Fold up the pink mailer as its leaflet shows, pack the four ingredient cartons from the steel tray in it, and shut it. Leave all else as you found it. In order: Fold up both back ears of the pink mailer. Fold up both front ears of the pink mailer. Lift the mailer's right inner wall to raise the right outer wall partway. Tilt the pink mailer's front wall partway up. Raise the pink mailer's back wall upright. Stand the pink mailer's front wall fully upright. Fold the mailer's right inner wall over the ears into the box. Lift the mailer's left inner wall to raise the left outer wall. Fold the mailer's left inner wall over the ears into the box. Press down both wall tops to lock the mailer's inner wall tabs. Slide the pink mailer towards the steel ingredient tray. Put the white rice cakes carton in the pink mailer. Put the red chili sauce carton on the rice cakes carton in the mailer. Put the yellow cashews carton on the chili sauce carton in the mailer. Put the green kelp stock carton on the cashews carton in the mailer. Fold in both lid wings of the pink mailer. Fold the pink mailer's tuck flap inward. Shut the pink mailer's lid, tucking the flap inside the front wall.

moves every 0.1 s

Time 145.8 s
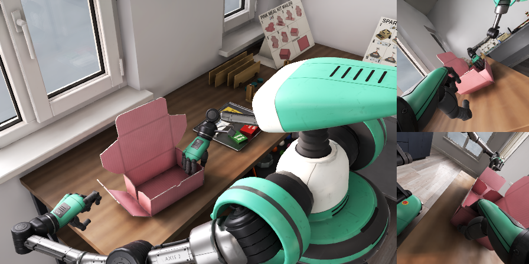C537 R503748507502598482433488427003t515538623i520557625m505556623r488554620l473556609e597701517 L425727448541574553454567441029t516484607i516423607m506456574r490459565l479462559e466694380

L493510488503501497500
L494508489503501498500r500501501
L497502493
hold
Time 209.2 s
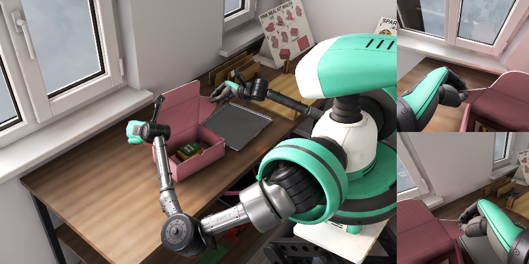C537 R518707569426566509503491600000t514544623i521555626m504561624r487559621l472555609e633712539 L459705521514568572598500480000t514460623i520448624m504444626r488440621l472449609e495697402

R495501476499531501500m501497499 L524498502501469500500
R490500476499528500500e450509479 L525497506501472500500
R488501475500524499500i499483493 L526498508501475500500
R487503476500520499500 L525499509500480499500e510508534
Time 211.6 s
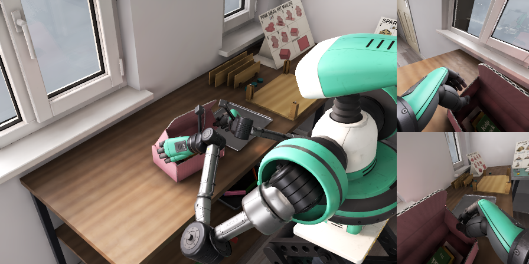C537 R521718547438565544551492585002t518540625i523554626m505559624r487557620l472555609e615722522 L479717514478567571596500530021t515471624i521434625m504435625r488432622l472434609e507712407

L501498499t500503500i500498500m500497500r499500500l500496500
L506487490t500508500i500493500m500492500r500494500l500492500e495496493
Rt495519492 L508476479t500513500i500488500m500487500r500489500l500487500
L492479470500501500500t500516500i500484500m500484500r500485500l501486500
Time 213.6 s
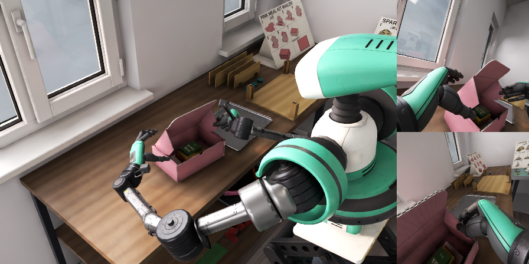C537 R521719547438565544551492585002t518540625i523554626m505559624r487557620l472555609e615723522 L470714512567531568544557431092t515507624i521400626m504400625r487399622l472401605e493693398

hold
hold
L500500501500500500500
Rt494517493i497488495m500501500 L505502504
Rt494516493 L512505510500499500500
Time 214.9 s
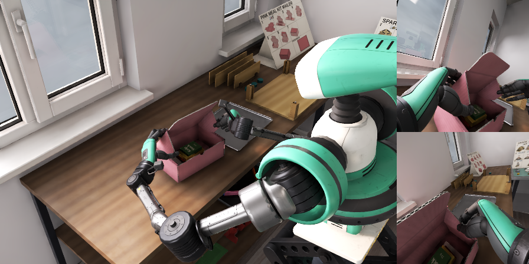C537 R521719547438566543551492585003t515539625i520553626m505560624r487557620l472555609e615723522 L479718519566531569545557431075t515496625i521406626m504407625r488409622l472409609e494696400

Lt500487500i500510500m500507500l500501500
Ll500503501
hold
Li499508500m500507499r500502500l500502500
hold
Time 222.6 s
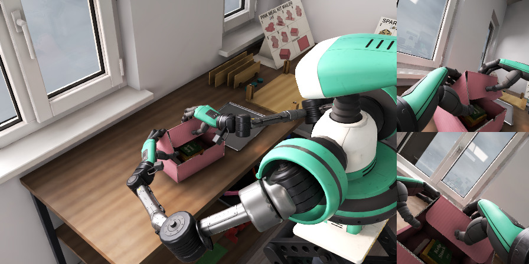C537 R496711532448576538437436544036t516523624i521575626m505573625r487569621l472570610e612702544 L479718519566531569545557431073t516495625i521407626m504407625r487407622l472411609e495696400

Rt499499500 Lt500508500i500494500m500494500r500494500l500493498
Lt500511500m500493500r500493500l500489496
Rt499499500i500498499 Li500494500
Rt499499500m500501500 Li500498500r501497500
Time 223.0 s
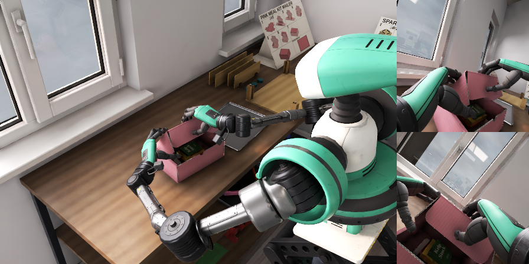C537 R496711532448577538437436544037t516522624i521575625m504573625r487569621l472570610e612702544 L479718519566531569545557431091t516506625i521399626m504400625r487400622l472402605e494696400

hold
Rt499499500i500498500 Lt499501500
L497499497
L487494486
R501503500501500501500i500498500 L478488476500500502500t500503499i500496499m500496500r500496500l499496498
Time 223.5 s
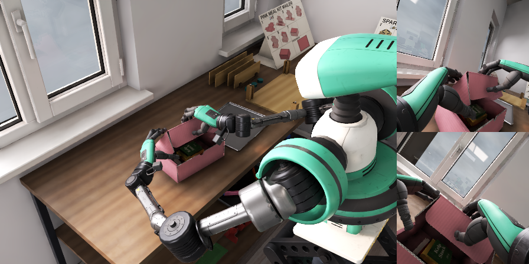C537 R496711532448577538437436544038t516521624i521575625m504574625r487569621l472570610e612702544 L477717517566531569545557431092t515507625i521400626m504400625r488399622l473401605e494695399

R504508495504501504500t499500500i500499500 L480484472498499509500t500505498i500494498m500494500r500494500l499494497
R508514491507501508500t500499500i500501500m500501500r500501500l500501500 L488482473496499516500
R510518489508501509500 L494481476495499520500
R510518490507501509500 L498482479494499521500
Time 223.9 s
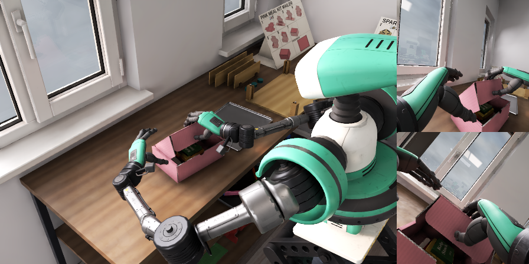C537 R499715529442568545443427539041t515520624i521577626m504575625r487571621l472571610e615706542 L470711506557546568534562429096t515512623i521394624m504394625r488393622l471396602e492687388

R508517492505500507500 L499482481494499521500
R506515493504500506500i500496500r500504500l500506500 L499483481494499521500
R505514495503500504500m501499500e504504497 L500484481494499521500
R505513495503500503500t500502500i500498499r501500500l500501500 L500484481494499521500
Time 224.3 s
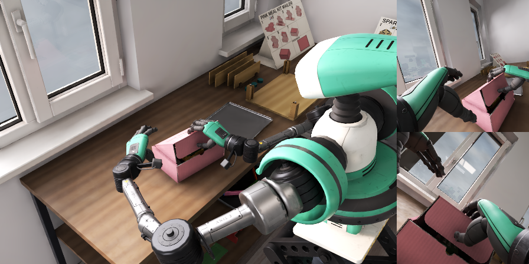C537 R501720526437560548450420534042t515519624i521577626m504575626r487574622l472576610e617710540 L469705498538566564517564425096t515512623i521394624m504394625r488393622l471395602e492677377

R504512496502500502500t500507499i500496499m500498499r500499500l500496500 L500485481495499522500
R503511496500500500500t500506499i500497499l500498500 L500486480495499522500
R501507495494500492500t500501500i500499500m500499500r500501500l500501500 L500487480494499521500
R500504493488500485500t500497500i500501500m500501500r500502500l500504500 L500488483494499519500
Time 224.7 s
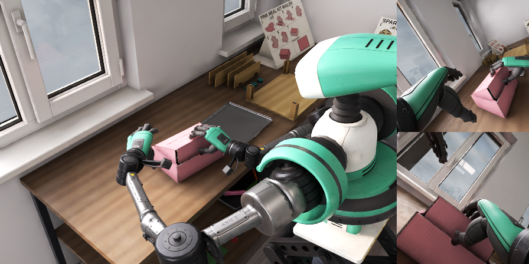C537 R502725524438563548448422535041t515521624i521577625m504575625r487573622l472574610e618711539 L468699489514579559498560420096t515512623i521394624m504394625r488393622l471395602e496668368

R501501493484500480500t500496500i500502500m500502500r500503500l500505500e489495502 L500493490497500512500
R503502494483500478500t500498500i500500501r500502500l500502500e487493503
R503504494484499478500t500498500i500500501r500502500l500502500e487493502
R504507494485499480500t500495500i500503500m501503500r500505500l500505500e488495500
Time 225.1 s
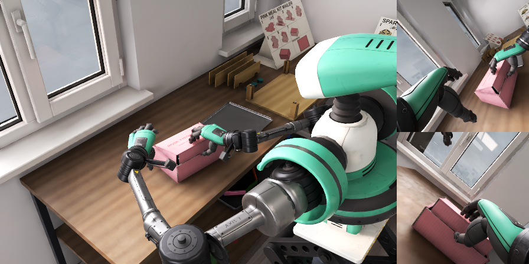C537 R504727521460587530430450550047t515517624i521580626m504579625r487576622l472578610e613709540 L467698487505582557492558419096t515512623i521394624m504394625r488393622l471395602e497666365

R504509495487500484500t500492500i500506499m501507500r500509500l500508500e489497499
R503511496490500487500i500506499m501506500r500507500l500507500
R501513498493500491500i500503500m500504500
R500513499496500495500i500499500 L500499500
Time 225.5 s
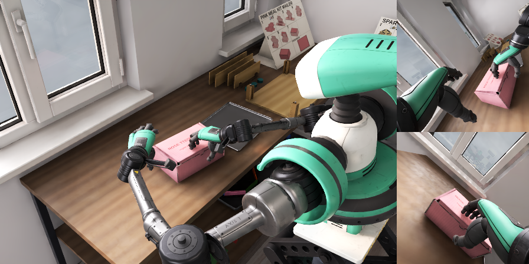C537 R506731519478596517422472556062t515510624i521587625m504586625r487584622l472587610e610708539 L467698487505582557492558419096t515512623i521394624m504394625r488393622l471395602e497666365

R500512500498500498500
R500510501i500498500m500499500l500500499
hold
R501502500t500496500i500503500m501502501r500504500l500504499
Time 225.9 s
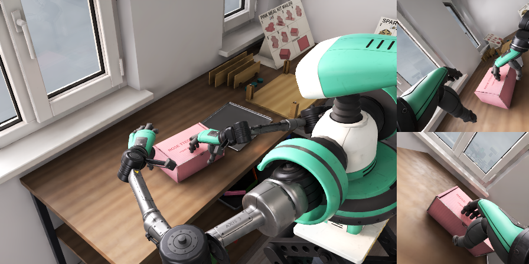C537 R506734518478596516422473556062t515509624i521585625m504587624r487585622l472586609e610709538 L468697486505582558492558419096t515512623i521394624m504394625r488393622l471395602e497666365

R503488500t500491501i500510500m501508501r500510500l500508498
R507472501499499499500t500486500i500515499m501515500r500514500l500511497
R519464509500498501500t500484499i500513500m500517500r500516500l500512495e513487516
R533467518501497502500t500488499i500508500r500510500l500510495
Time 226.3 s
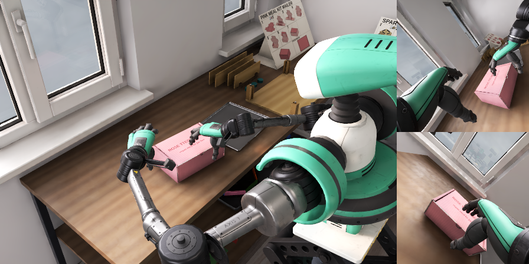C537 R509725519479597515421474555092t515494624i521601625m505602625r487600622l472599605e612706541 L467698487506582557492558419096t515512623i521394624m504394625r488393622l471395602e497666365

R541472524502496502500i500505499m499504500r500507500
R543475526502495502500
R543476527502495502500
R542476527502495502500e559468518
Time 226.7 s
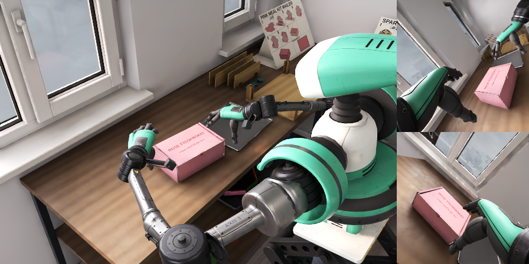C537 R527714530474595516419470550096t515488623i521604625m504606625r487607622l473603603e633699550 L467698487505582557492558419096t515512623i521394624m504394625r488393622l471395602e497666365

R543476526502495502500
R539478523502495502500
R524487514
hold
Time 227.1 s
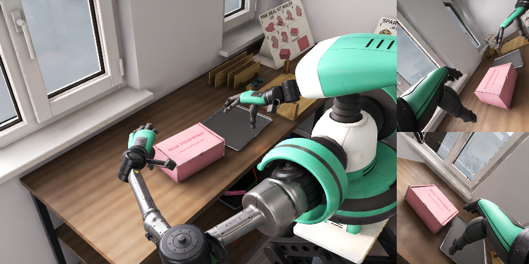C537 R542706539470594516417466544096t515488623i521604625m504606625r487607622l473603603e655684553 L468697487505582558492558419096t515512623i521394624m504394625r488393622l471395602e497666365

hold
hold
hold
hold
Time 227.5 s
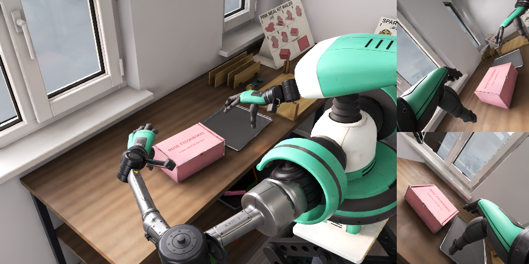C537 R541706539471594516417467544096t515488623i521604625m504606625r487607622l473603603e655684553 L467698487506582557492558419096t515512623i521394624m504394625r488393622l471395602e497666365

R502499500
L501500500
hold
R500500500
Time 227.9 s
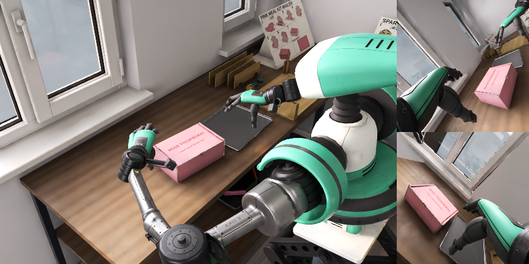C537 R542706539471594516417467544096t515488623i521604625m504606625r487607622l472603603e655683553 L468698487505582557492558419096t515512623i521394624m504394625r488393622l471395602e497666365

hold
hold
hold
hold
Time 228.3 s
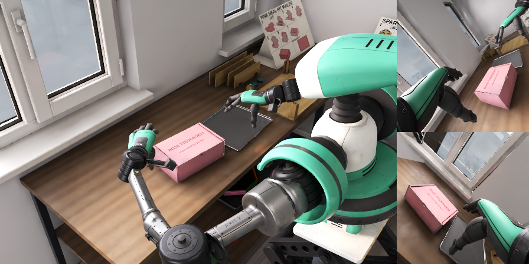C537 R542706539471594516417467544096t515488623i521604625m504606625r487607622l472603603e655683553 L468698487505582557492558419096t515512623i521394624m504394625r488393622l471395602e497666365

hold
hold
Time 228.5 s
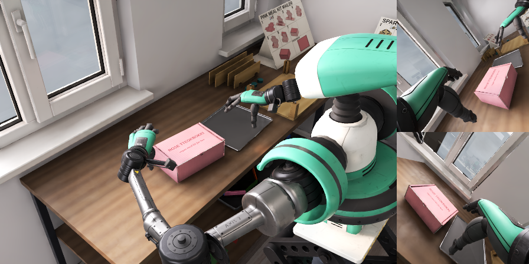C537 R542706539471594516417467544096t515488623i521604625m504606625r487607622l472603603e655683553 L468698487505582557492558419096t515512623i521394624m504394625r488393622l471395602e497666365

hold
hold
hold
hold
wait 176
done
